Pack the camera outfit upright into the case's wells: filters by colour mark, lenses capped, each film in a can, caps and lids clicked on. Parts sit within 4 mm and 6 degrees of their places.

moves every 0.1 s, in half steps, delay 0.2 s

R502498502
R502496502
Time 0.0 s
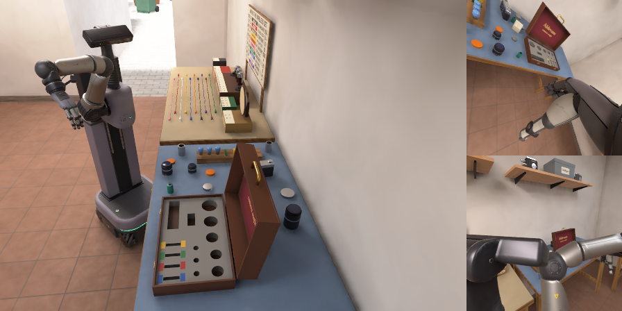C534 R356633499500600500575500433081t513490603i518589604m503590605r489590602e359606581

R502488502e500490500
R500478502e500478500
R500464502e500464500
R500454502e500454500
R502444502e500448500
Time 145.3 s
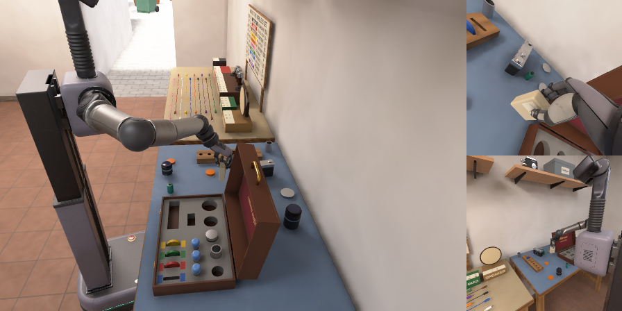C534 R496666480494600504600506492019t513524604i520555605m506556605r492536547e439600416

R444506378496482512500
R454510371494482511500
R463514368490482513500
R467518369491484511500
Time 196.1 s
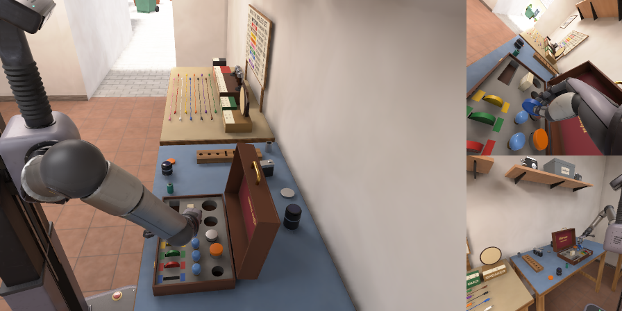C534 R476667396498597525515476596003t513531605i520546606m505548605r492537547e443569340

R454544403496466497500e508520489
R464546421496476497500
R476534452
hold
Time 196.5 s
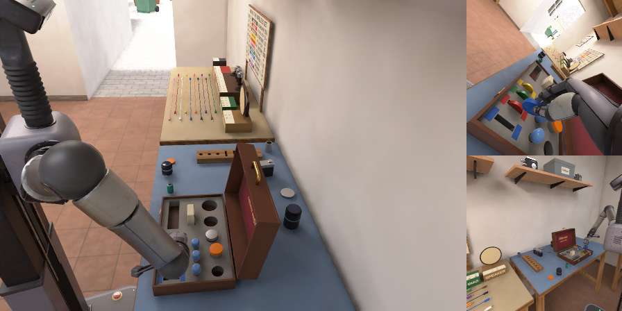C534 R468673378496597522492478597003t513531605i520546606m505548605r492537547e443569339

R494504497498498502500
hold
hold
R500500500
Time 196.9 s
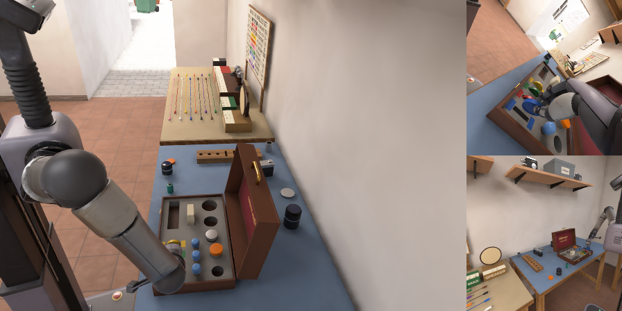C534 R465676373495598521488479597003t513531605i520546606m505548605r492537547e443571338

hold
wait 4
R499498504
R501500504
hold
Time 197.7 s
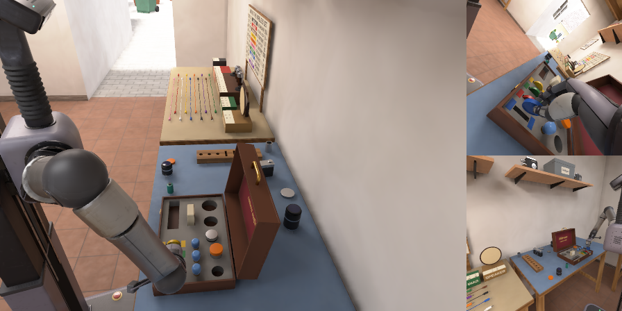C534 R465676373494598520488479597003t513531605i520546606m505548605r492537547e444572338

hold
hold
R500494498504510503500
R499494494507518505500
R499506494507518505500
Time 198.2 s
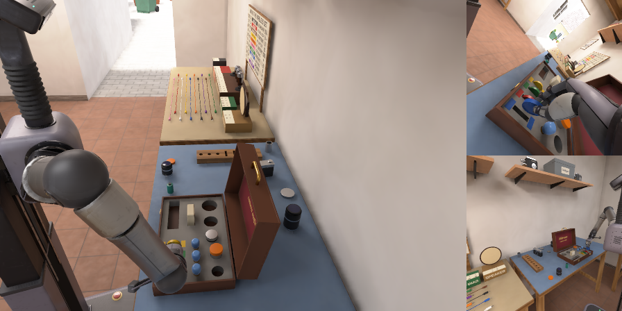C534 R466677374494598520488479597003t513531605i520546606m505548605r492537547e444572338

R499524496
R500528500
R500520502
R500510498
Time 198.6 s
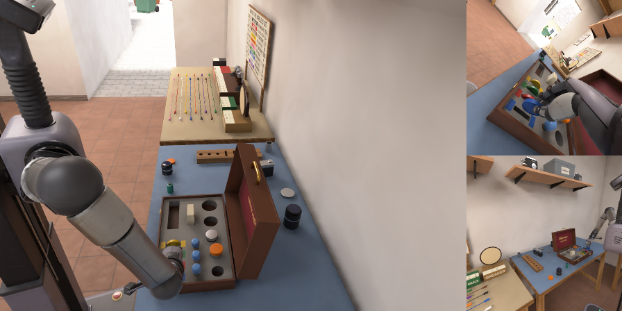C534 R466678372494597525498475597003t513531605i520546606m505548605r492537547e443574335

R499504496498500500500
R498506500488500498500
R497512510476500497500
R496518518470500496500
